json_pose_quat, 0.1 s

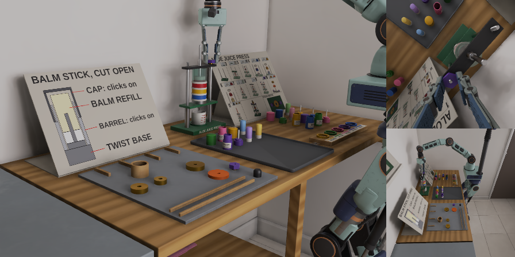R 657 135 270, 0 1 -100, 59 81 1, 27. Base. Camera -426 1430 441, 65 -72 -26, -74 -67 1
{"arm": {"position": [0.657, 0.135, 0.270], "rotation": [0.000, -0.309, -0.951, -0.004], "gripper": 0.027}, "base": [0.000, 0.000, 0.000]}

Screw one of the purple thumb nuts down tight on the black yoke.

{"arm": {"rotation": [-0.001, -0.510, -0.860, -0.004], "gripper": 0.022}}
